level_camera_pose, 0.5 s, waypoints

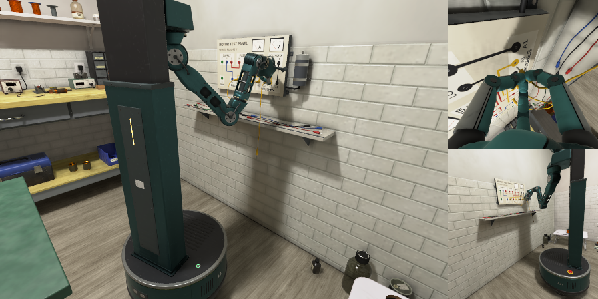R 235 110 1293, 24 61 76, -75 61 -26, 1, tips 0 -4 149, 10 6 151, -9 5 152. Base. Camera 1133, 0 37 93, 100 -1 0
R559527573524561576425561474001t500500500i500500500m500500500 B500500500

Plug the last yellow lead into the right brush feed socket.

R559528574524561575425561474000t500498501i495497497m506497497
